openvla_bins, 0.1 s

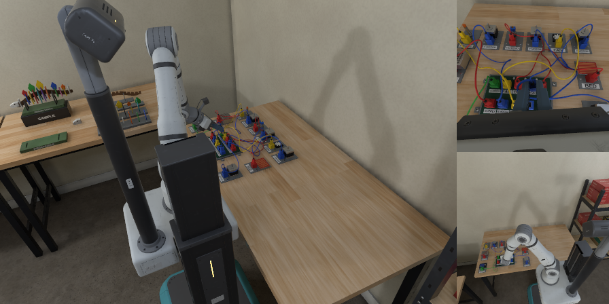R -42 -115 1450, 73 30 61, 46 43 -77, 11. Base. Camera 910, -7 -80 -60

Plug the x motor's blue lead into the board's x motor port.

128 133 134 131 131 133 0 128 128 128
